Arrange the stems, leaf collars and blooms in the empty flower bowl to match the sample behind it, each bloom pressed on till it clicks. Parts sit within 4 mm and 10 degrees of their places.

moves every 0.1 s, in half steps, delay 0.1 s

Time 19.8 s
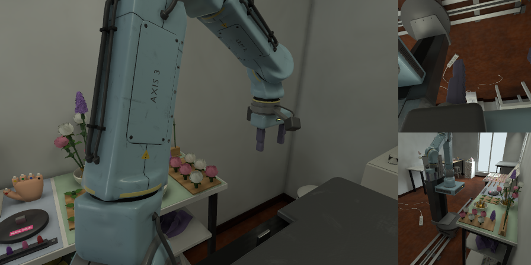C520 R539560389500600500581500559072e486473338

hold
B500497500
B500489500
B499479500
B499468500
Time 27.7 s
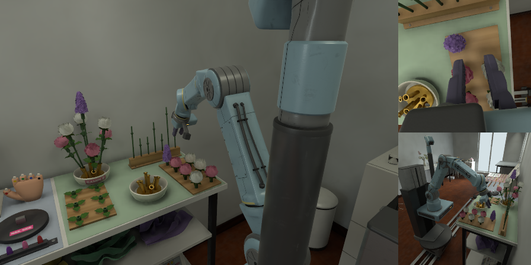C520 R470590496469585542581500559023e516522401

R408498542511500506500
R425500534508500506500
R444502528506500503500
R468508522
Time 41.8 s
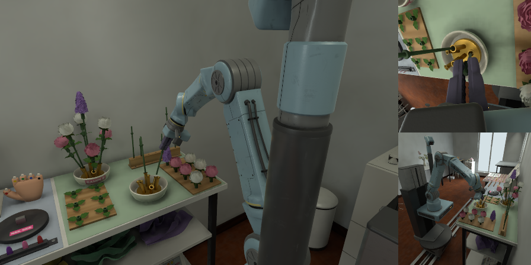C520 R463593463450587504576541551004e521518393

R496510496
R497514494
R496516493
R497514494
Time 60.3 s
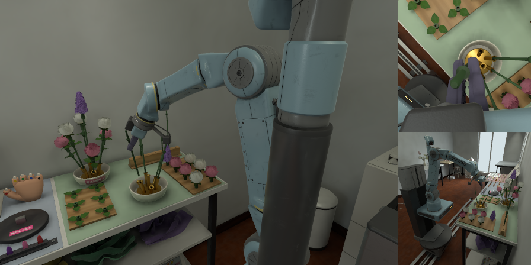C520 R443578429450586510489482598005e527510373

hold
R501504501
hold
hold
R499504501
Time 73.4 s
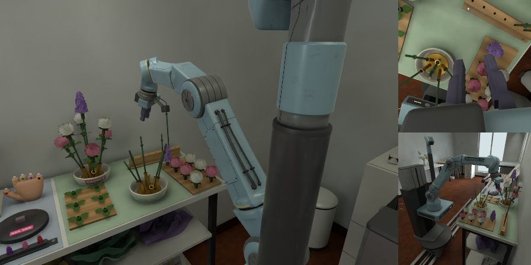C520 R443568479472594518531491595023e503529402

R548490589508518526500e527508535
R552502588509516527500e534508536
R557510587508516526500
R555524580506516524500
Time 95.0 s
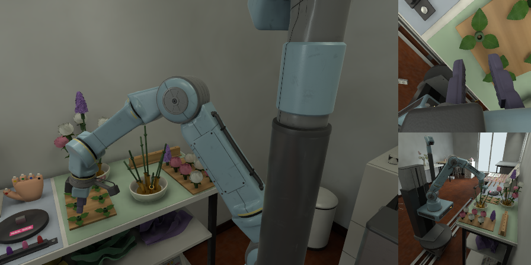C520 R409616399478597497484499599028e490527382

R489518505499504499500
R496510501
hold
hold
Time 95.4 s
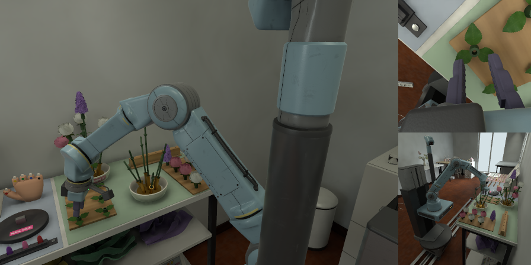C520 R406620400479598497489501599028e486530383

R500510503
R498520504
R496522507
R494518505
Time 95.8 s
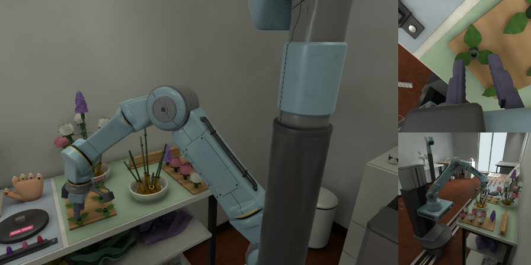C520 R406622401479598497489501599028e485531383

R494514505
R496510504
R497506503
R499506501
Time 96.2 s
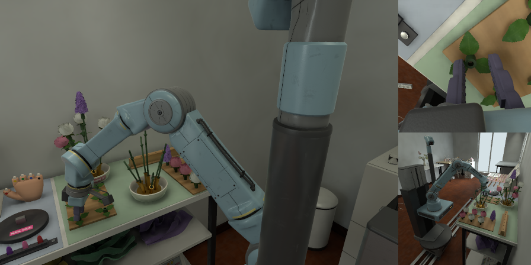C520 R405625402479598497489501599028e483533385

hold
hold
R500500500500502500490
R500500500500502500490
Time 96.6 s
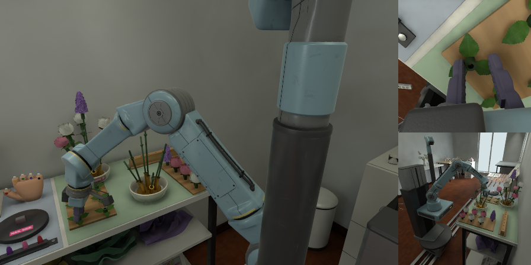C520 R405626402479598497489500599028e483533385

R500500500500500500490
R500500500500500500481
hold
hold
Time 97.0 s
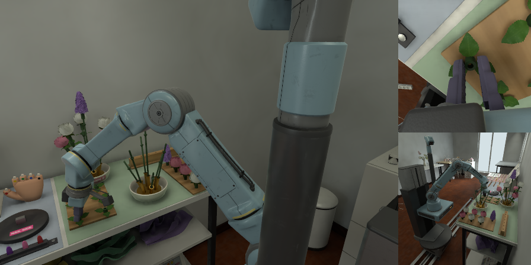C520 R405626402479598497490500600014e483533385

hold
hold
hold
hold
R500486500
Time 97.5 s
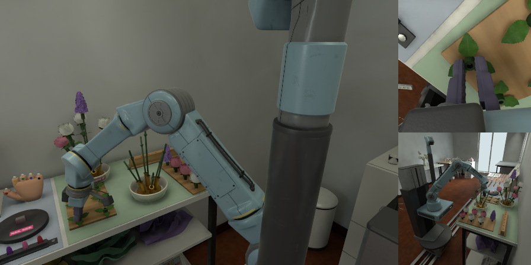C520 R405626402479598498490500600013e483533385

R500468500
R506448503503510497500
R514438509504520496500
R524430516506528495500
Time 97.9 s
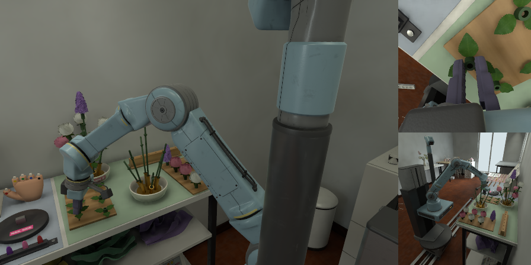C520 R406618402480598500495499600013e485531383

R532426525506534495500
R537424525506534495500
R540426528509534495500
R543428531509534495500
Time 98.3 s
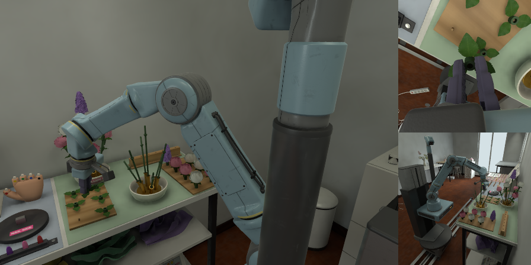C520 R412604407484598507516495599013e492524377

R546430531510534496500
R547434533509534497500
R547438533510534499500
R546442534510534499500
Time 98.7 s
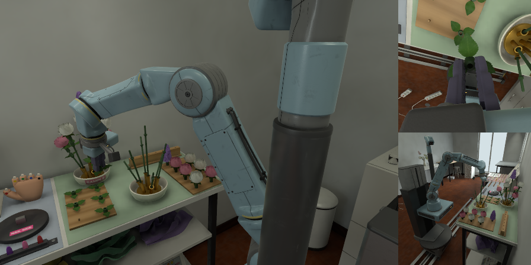C520 R423586414490598519544488589013e500519372

R546444531510536499500
R543452531511534500500
R543458531513534502500
R539466527513534502500
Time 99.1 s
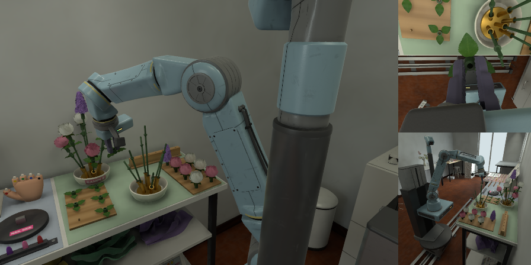C520 R433575421496596529566481573013e506516369

R533476524511532503500
R523488519508526503500
R515498513508518503500
R507510507506510500500
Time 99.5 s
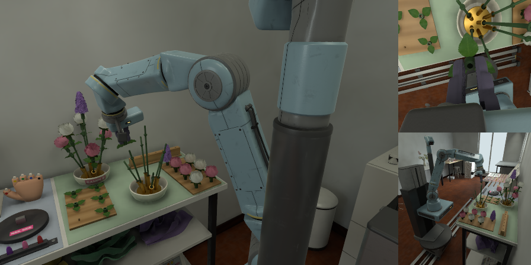C520 R439571426501593536580478555013e509514368

R504518504503504500500
R503514503500502500500
hold
hold
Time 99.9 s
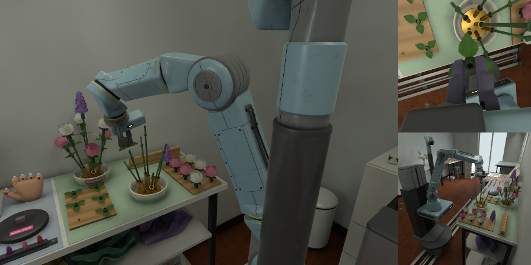C520 R440573427502593538582477552013e509514367

hold
R500510503
R501518504
R503520503
R503514503
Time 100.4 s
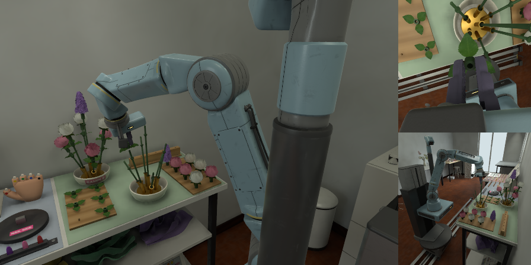C520 R440575428502593538582477552013e509514368

R501512501
R500510503
R501506501
hold
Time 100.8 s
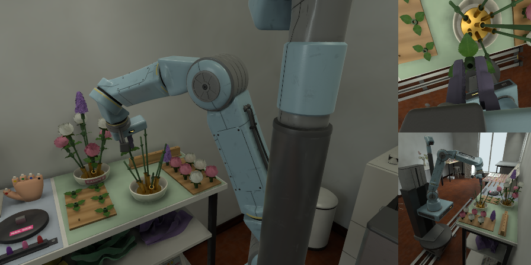C520 R441578428502593538582477552013e508515368

hold
hold
R500512503
R503524506
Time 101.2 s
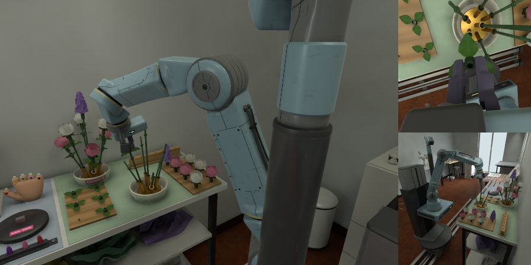C520 R441578428502593538582477552013e509515368

R503526506e489502497
R504520504
R501514501
R503512503
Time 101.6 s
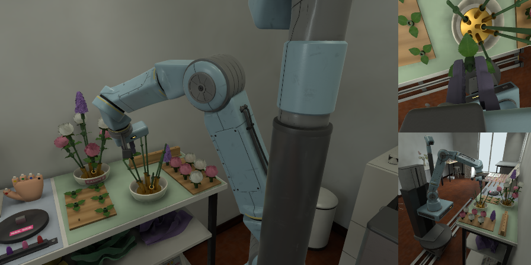C520 R441583429502593538582477552013e507515368

R501508501
R500504500500500500515
R500502500
hold
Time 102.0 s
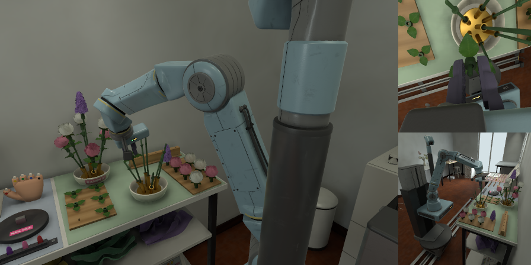C520 R442585430502593538582477552019e507515368

hold
hold
R496500498
R493500496
R494500497
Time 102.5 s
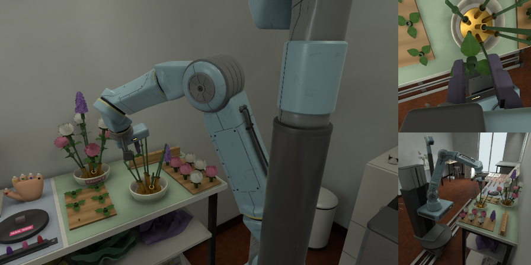C520 R442585430502593538582477552028e507515368

hold
hold
hold
R500482492
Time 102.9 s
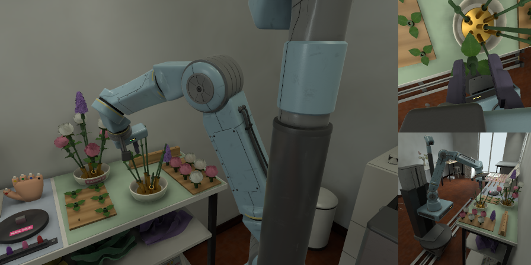C520 R441585429502593538582477552028e506515368

R499466484
R498458480
R492466480
R477482467500502500500
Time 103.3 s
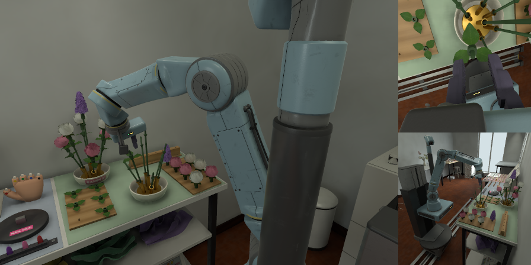C520 R440578426502593538582477552028e508514366

R458502455499504501500
R438528454496508504500
R426550465491512508500
R427566484490514510500
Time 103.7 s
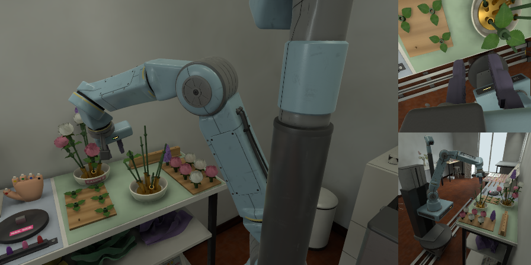C520 R432579418501593536584479550028e503516365

R431576502488516511500
R440584521487518512500
R449588534487518512500
R461590540488518511500
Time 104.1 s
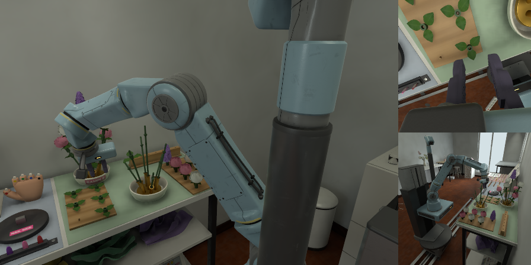C520 R416597418498596527592491539028e489524369

R469586543488518511500
R480574538491514508500
R488560528494508505500
R494542517
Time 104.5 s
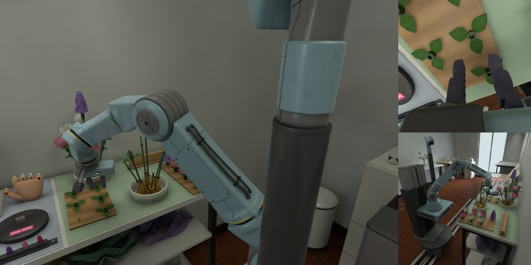C520 R409615426495598520596500528028e479534377

R498528513
R500514506
hold
hold
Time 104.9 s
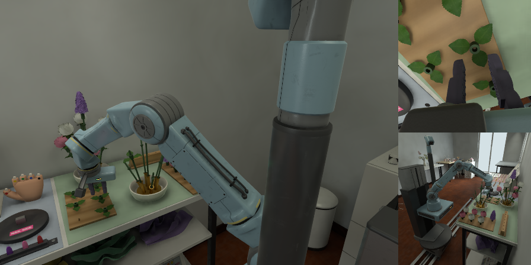C520 R409620428494598519596501528028e476537380

R503510506
R502520511
R502522511
R504518507
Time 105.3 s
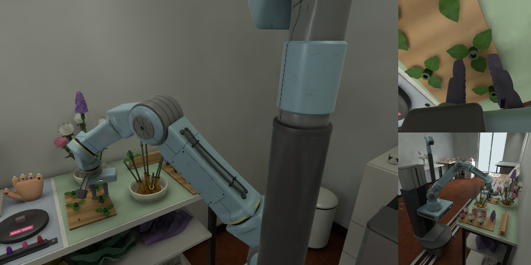C520 R409623430494598519596501528028e476538381

R505514506
R503510506
R501506504
R501506501
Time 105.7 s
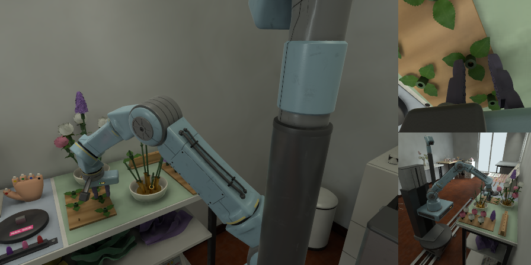C520 R410625431494598519596501528028e475539382

hold
hold
R500498500500502500472
hold
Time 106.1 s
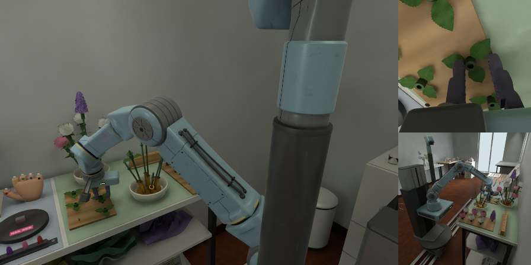C520 R410626431494598519596501528028e475539383

hold
hold
hold
hold
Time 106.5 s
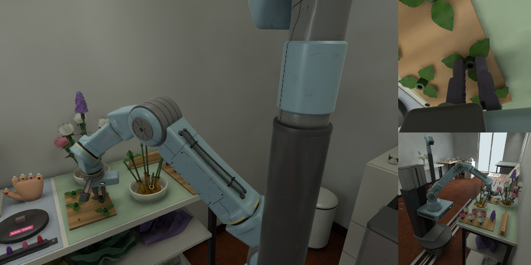C520 R410626431494598520596501527013e475539382

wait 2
R500488500
R500472500
R500450500501500499500
R501434501500500494500
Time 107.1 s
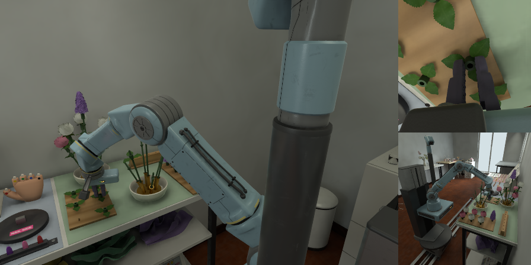C520 R410623431494598520596501527013e476538382

R506418503499502487500
R511412509499502479500
R515422513499504473500
R521432522500504467500
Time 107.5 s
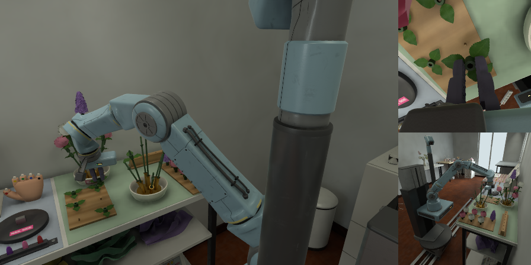C520 R411606432503598520596492526013e477536381

R526444528501504466500
R531454534501506466500
R537464539500506467500
R540474545498504472500
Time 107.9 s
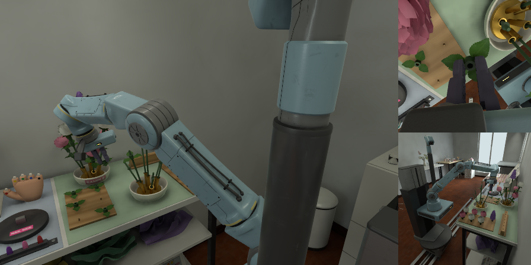C520 R417593437526594520592469523013e472542383

R537490539498502480500
R533504529499502487500
R522516515
R514518503
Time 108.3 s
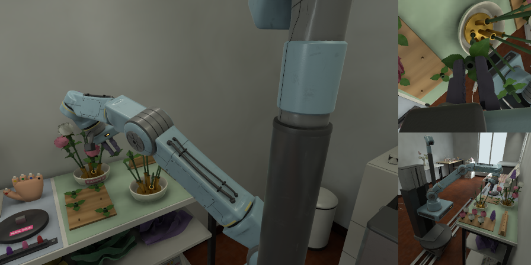C520 R425590445541589518587456521013e470548388

hold
R501502499
hold
hold
R504510499501500499500
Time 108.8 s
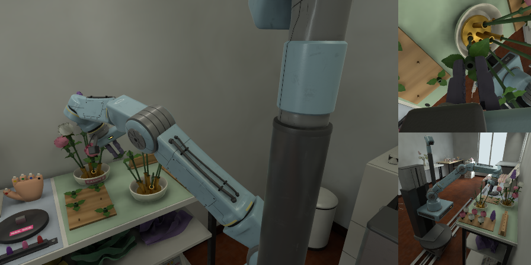C520 R427592446542589518587455521013e471546388

R510518499503500500500
R510518499
R508512500
R506512500
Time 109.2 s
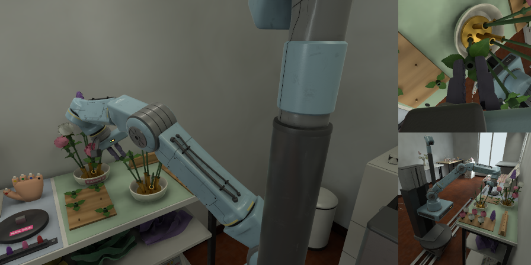C520 R428595446542589519587455521013e472544387

R506510500
hold
hold
hold
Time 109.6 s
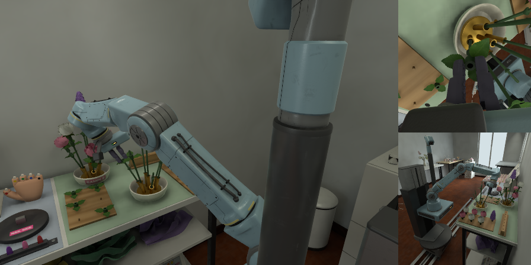C520 R429597446542589519587455521013e472544387

R506512500
R513522499
R513522499
R510518499
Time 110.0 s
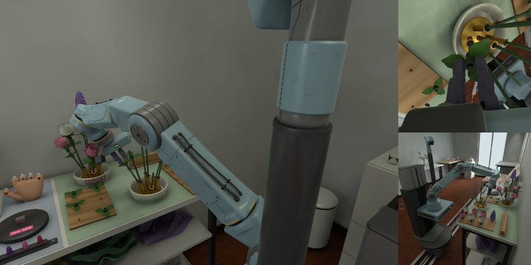C520 R431600446542589519587455520013e473543386

R507514499
R504510499
R501506499
R503504500500500500515
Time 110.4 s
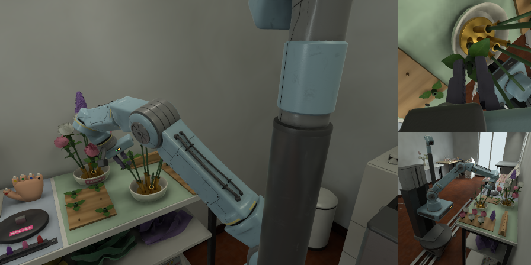C520 R432603445542589519587455520013e474542386

hold
hold
hold
R499500499
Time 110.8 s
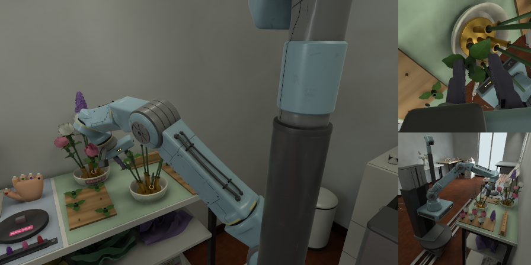C520 R433603445542589519587455520028e474542386

R494500500
R492502500
R494502500
hold
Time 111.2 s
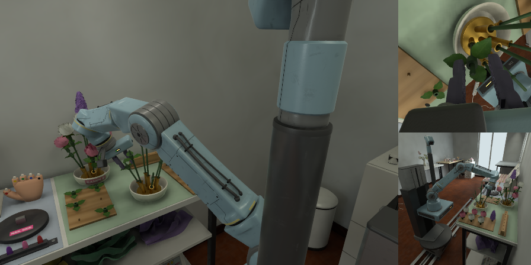C520 R431603445542589519587455520028e473542386

hold
hold
R493484496
R485470492
R479460489
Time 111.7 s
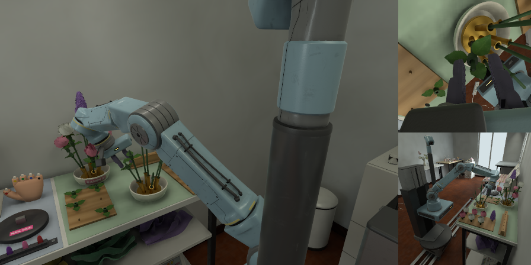C520 R430601445542589519587455521028e473543386

R474458486500500503500
R467472473501502510500
R456492462502502514500
R441514454504502519500
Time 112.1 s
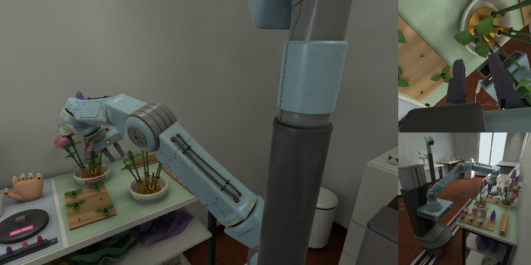C520 R424594440538591519589459519028e472543384

R427530451502504523500
R421540459502504523500
R416548472503504524500
R414552485502506526500
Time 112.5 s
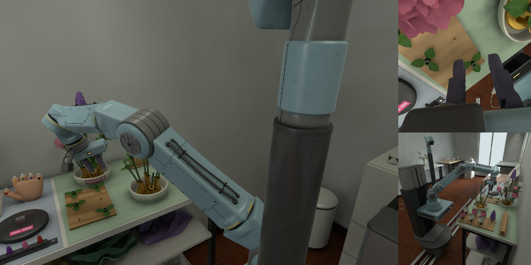C520 R408601431523595520595473516028e468546381

R414552496501506524500
R418552512501504524500
R423552520499504523500
R440542526499504520500
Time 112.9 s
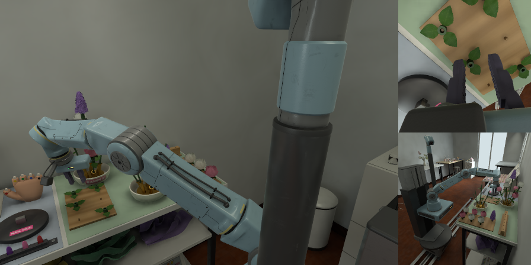C520 R390612430507598520599491512028e460558383

R458534526501502516500
R480524519500502511500
R491522514500500506500
R498512507
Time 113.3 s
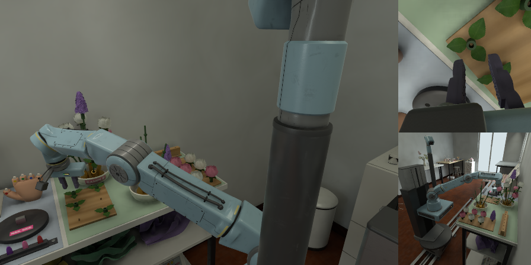C520 R382618435498598520599500510028e456569389

R500504500501500501500
hold
hold
R500510506
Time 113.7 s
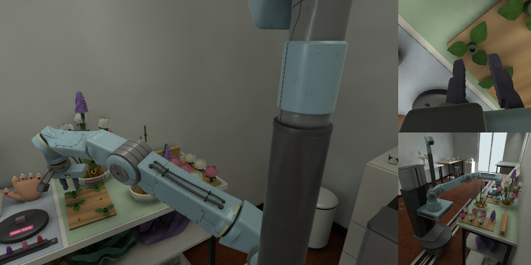C520 R382620435497598520599501510028e456569389

R498520510
R501522510
R504518507
R505512506
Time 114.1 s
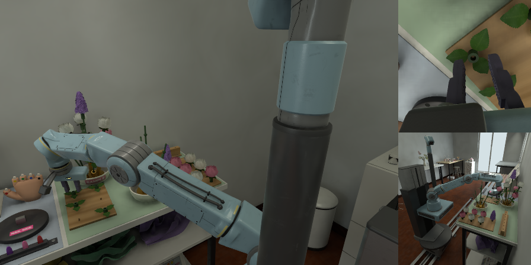C520 R382624437497598520599501510028e456570390

R504510504
R503506503
R501504501
R501504501
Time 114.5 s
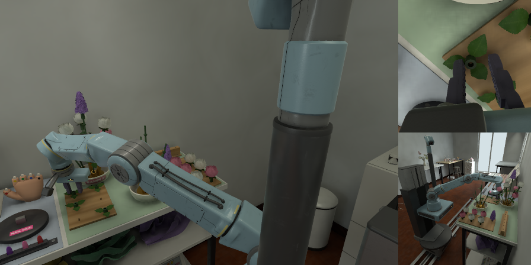C520 R383626438497598520599501510028e456570390

hold
R500500500
R500500500500500500472
R500500500
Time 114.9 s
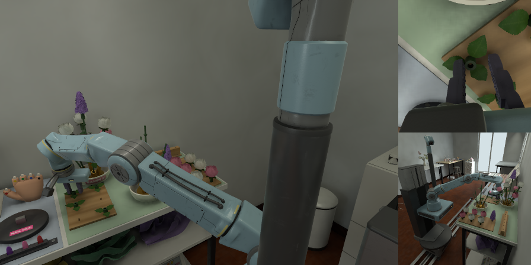C520 R383626438497598520599501510028e456570390

hold
hold
hold
hold
